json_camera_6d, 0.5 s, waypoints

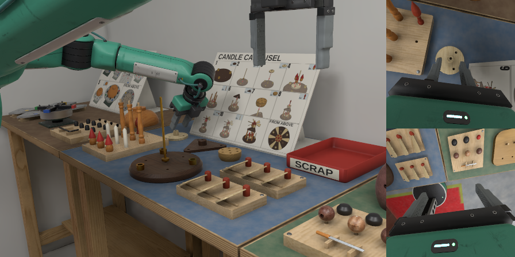R 147 -107 630, 6 97 24, 62 16 -77, 110. L -45 -14 1342, -35 67 66, 78 -19 60, 40. Base. Camera 362, -6 -97 -24
{"right": {"position": [0.147, -0.107, 0.630], "rotation": [0.780, -0.195, 0.594, 0.623, 0.158, -0.766], "gripper": 0.110}, "left": {"position": [-0.045, -0.014, 1.342], "rotation": [-0.526, -0.720, 0.453, 0.777, -0.189, 0.601], "gripper": 0.040}, "base": [0.000, 0.000, 0.000]}

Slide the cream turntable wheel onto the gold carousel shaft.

{"right": {"position": [0.147, -0.107, 0.631], "rotation": [0.780, -0.194, 0.594, 0.623, 0.157, -0.766], "gripper": 0.110}, "left": {"position": [-0.056, 0.006, 1.363], "rotation": [-0.528, -0.720, 0.451, 0.775, -0.189, 0.604], "gripper": 0.040}, "base": [0.000, 0.000, 0.000]}
